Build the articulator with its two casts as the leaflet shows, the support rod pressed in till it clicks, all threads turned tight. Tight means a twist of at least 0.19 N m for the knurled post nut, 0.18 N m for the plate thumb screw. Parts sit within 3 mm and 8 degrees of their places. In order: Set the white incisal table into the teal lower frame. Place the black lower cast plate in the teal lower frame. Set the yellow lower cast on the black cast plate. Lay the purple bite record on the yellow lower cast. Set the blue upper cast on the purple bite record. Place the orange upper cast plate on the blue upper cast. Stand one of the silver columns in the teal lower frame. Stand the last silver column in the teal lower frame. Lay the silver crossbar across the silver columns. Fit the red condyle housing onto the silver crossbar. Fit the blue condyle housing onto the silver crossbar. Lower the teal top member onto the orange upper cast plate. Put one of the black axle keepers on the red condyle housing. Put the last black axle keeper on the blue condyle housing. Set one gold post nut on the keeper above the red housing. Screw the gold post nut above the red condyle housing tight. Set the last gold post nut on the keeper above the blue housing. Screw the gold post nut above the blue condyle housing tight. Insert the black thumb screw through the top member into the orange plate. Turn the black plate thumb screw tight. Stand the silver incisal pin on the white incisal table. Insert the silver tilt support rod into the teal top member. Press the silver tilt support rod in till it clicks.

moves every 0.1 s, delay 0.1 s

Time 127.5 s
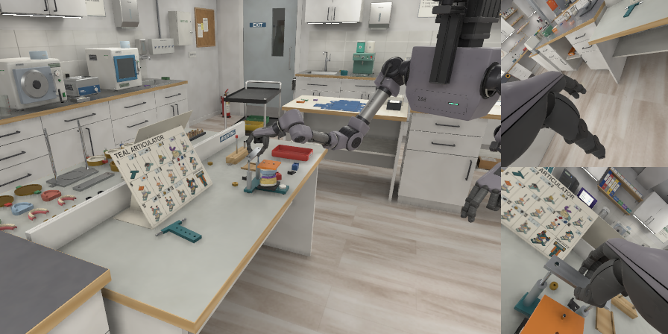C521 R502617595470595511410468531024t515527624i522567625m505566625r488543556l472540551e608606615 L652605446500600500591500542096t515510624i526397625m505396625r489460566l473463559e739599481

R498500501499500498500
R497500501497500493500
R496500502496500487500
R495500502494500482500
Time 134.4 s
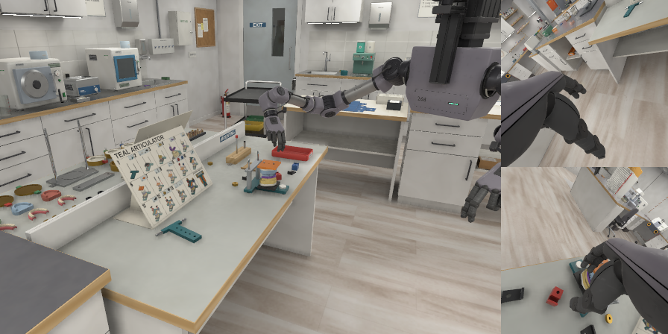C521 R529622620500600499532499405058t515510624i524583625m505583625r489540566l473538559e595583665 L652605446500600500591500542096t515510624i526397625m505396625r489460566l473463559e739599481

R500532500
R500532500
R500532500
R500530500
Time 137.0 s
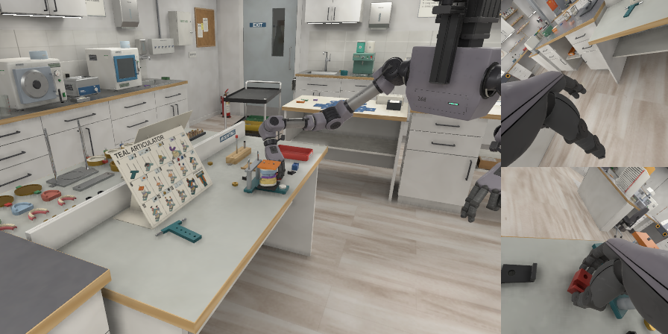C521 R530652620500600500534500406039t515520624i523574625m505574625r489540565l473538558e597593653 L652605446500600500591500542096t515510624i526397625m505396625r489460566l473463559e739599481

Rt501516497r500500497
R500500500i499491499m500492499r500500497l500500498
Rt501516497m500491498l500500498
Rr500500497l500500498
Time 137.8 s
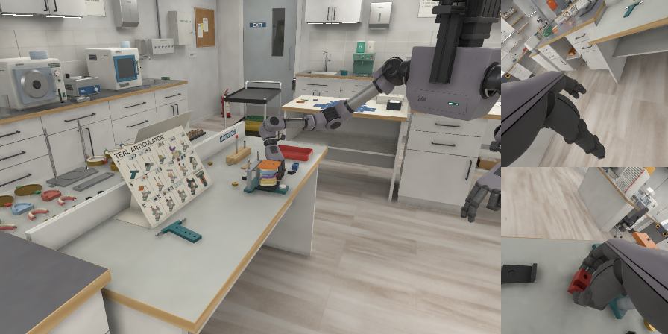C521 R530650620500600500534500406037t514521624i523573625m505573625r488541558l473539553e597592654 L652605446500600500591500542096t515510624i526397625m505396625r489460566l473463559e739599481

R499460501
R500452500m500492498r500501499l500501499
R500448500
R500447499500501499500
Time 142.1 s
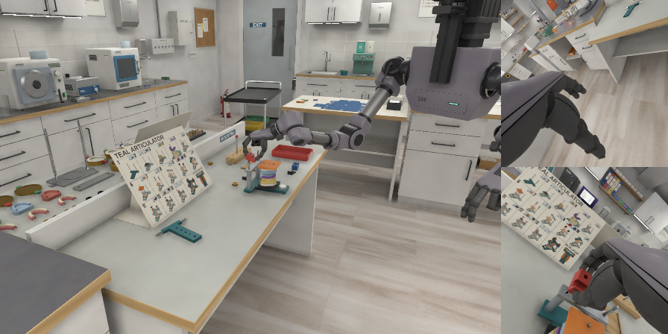C521 R499615581475596511409473532037t515521624i523573625m505573625r488543556l472540551e604599601 L652605446500600500591500542096t515510624i526397625m505396625r489460566l473463559e739599481

R494498502493500481500
R494499502493500480500
R496498501495500487500
R499499500498500495500
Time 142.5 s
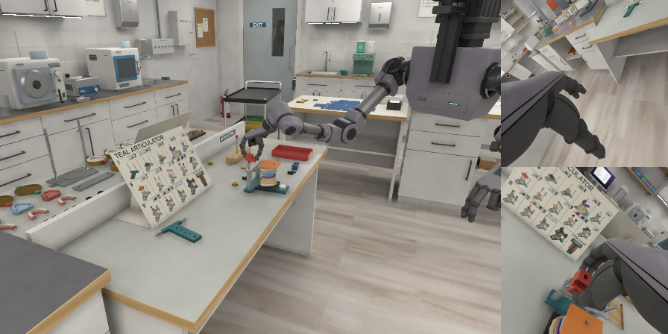C521 R498615581499600503406498534037t515521624i523573625m505573625r488543556l472540551e595591600 L651605446499600500591501542096t515510624i526397625m505396625r489460566l473463559e739599481

hold
hold
R500514500
R500526500500500499500
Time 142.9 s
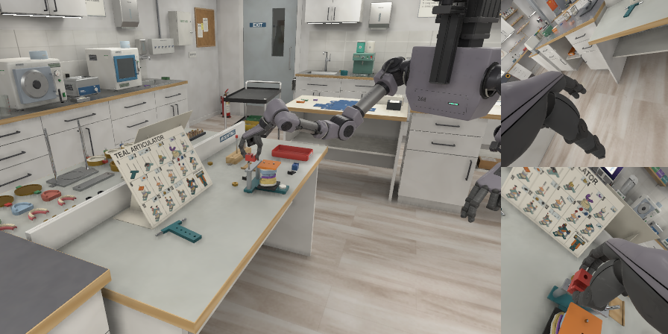C521 R498615581500600502406499534037t515521624i523573625m505573625r488543556l472540551e595591601 L652605446500600500591500542096t515510624i526397625m505396625r489460566l473463559e739599481

R501528500500500498500
R500519500
R500511500
hold
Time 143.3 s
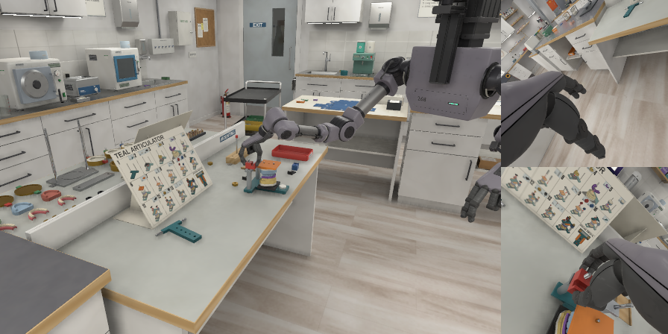C521 R498625581501600502406501534037t515521624i523573625m505573625r488543556l472540551e596592601 L652605446500600500591500542096t515510624i526397625m505396625r489460566l473463559e739599481

R500500499
hold
Rt502513498i500494499m500494498
Rt501504500i500498500m500498500
Rt500499500i500501500m500501500
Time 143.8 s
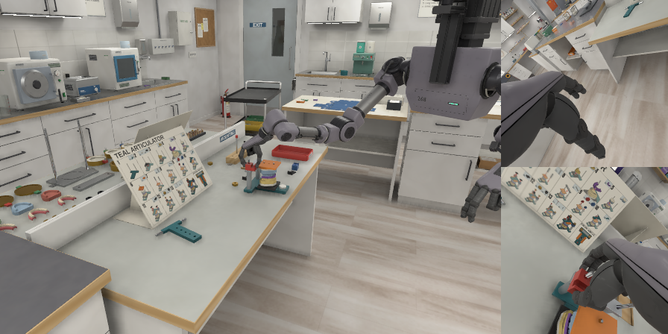C521 R498625581501600502406500534039t515520624i523574625m505574626r488543556l472540551e596592601 L652605446500600500591500542096t515510624i526397625m505396625r489460566l473463559e739599481

hold
Rt500499500i500501500m500501500
Ri500501500m500501500
Rt500497500i500503500m500503500
Rt500494500i501506500m500506500r500499503l500499502
Ri500505500r500499505l500499504
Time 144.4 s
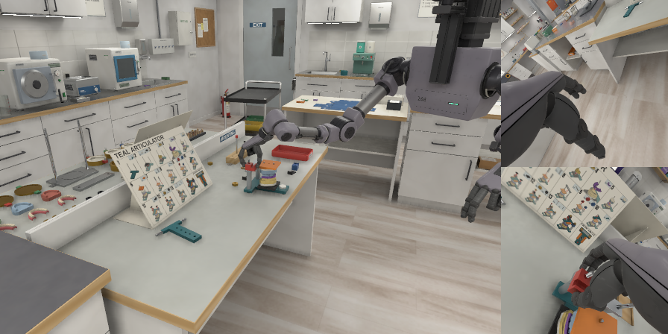C521 R498625581501600502406501534046t515517624i523578625m505578625r488542556l472540552e596592601 L652605446500600500591500542096t515510624i526397625m505396625r489460566l473463559e739599481

Rr500499505l500499504
Rr500499506l500499505
Rr500499505l500499504
R500498500r500499504
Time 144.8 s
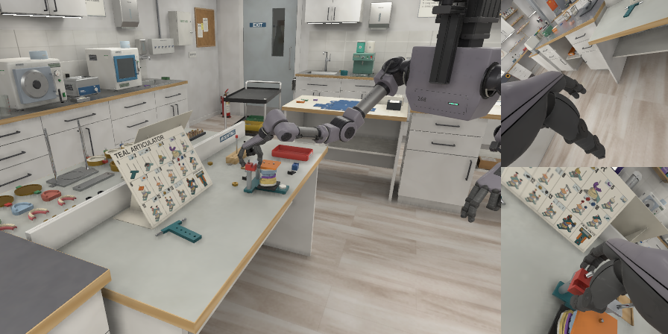C521 R498625581501600502406501534053t515513624i524581625m505581626r489541564l473538558e596592601 L652605446500600500591500542096t515510624i526397625m505396625r489460566l473463559e739599481

R500490500r500499503l500499502
R500479500
R499471500
R500468500
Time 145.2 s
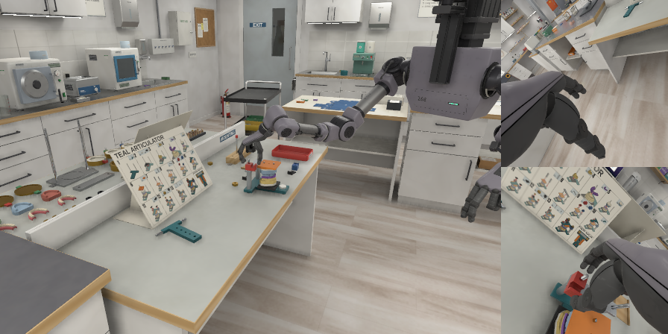C521 R498618581501600502406500534053t515513624i524581625m505581626r489540566l473537559e595590600 L652605446500600500591500542096t515510624i526397625m505396625r489460566l473463559e739599481

R500469500
R500476500
R500486500
hold
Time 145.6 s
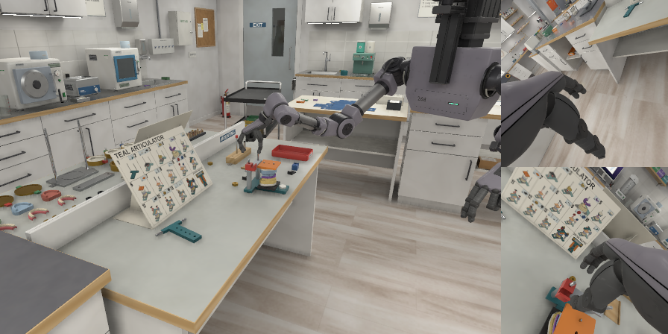C521 R498608581501600502406500534053t515513624i524581625m505581626r489540566l473537559e593587599 L652605446500600500591500542096t515510624i526397625m505396625r489460566l473463559e739599481

hold
hold
B501502496
B505509486
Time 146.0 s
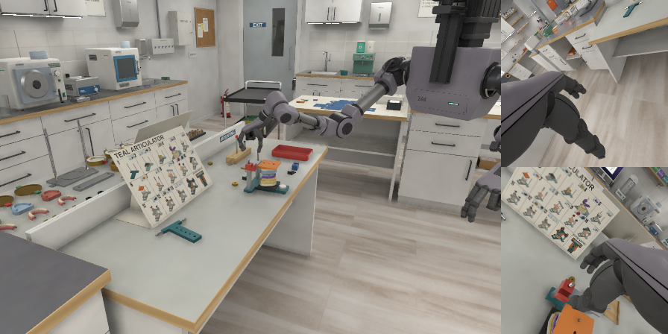C521 R498608582501600502406501534053t515513624i524581625m505581626r489540566l473537559e593587599 L651605446500600500591500542096t515510624i526397625m505396625r489460566l473463559e739599481

B511519472
B516528457
B521536444
B525541434
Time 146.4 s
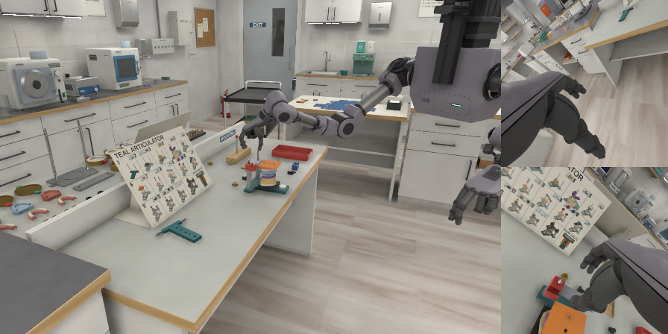C521 R500608594502600502412501547053t515513624i524581625m505581626r489540566l473537559e596587599 L633605439500600500596500529096t515510624i526397625m505396625r489460566l473463559e727599465

B528545428
B529547425
B529547425
B527543430
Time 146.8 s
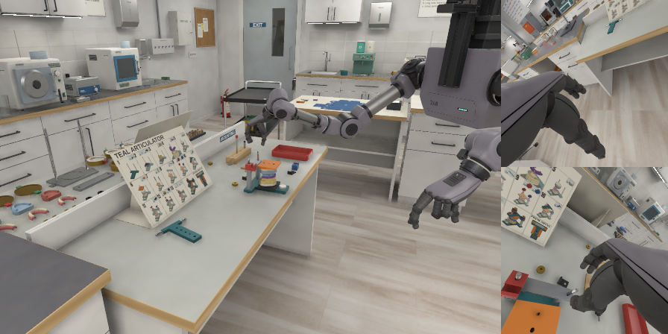C521 R506608611502600501422501563053t515513624i524581625m505581626r489540566l473537559e601587598 L607605433500600500599500511096t515510624i526397625m505396625r489460566l473463559e701599438

B523538438
R500500501 B519533447
B515525460
B509516475
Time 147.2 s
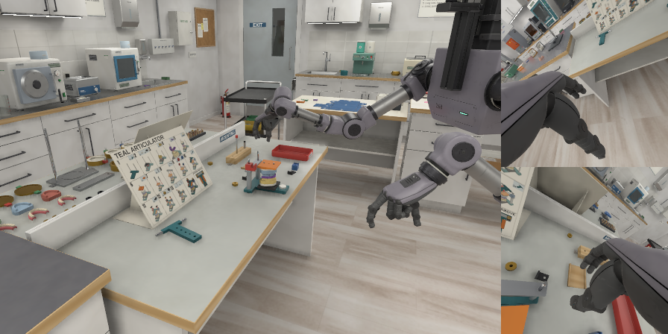C521 R513608625502600501433501575053t515513624i524581625m505581626r489540566l473537559e605587596 L583605432500600500600500494096t515510624i526397625m505396625r489460566l473463559e678599423

hold
hold
hold
hold
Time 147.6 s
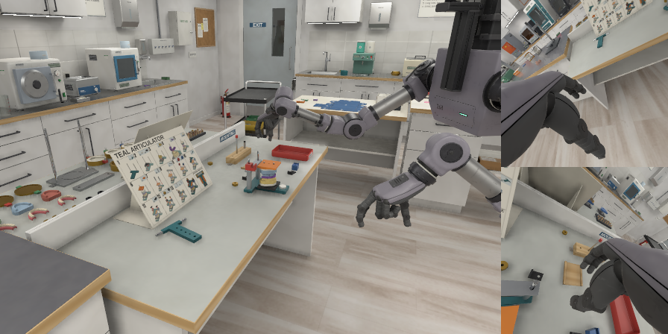C521 R514608626502600501434501575053t515513624i524581625m505581626r489540566l473537559e605587596 L582605433500600500600500493096t515510624i526397625m505396625r489460566l473463559e676599421

hold
hold
R504503502500494500500t500498500i500502500m500502500
R510507505500486500500i500503500
R516511510500479500500t500498500m500502500
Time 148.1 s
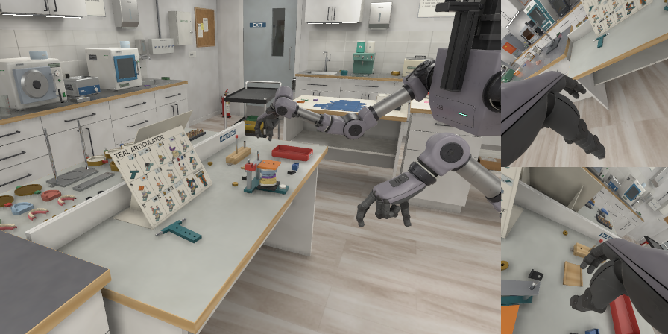C521 R515609626502600501430501571054t515512624i524581625m505582625r489540566l473537559e608590598 L582605433500600500600500493096t515510624i526397625m505396625r489460566l473463559e676599421

R520513513499472500500
R522515514499468500500t500499500
R523516513499467500500
R524517513499466500500
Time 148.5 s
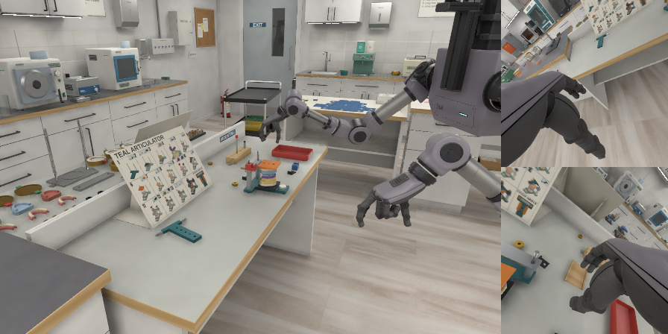C521 R523615631502600502407501538057t515511624i524583625m505583625r489540566l473537559e620599613 L582605433500600500600500493096t515510624i526397625m505396625r489460566l473463559e676599421

R525517514499465500500
R524516515499465500500
R524516515499465500500
R524516514498466500500
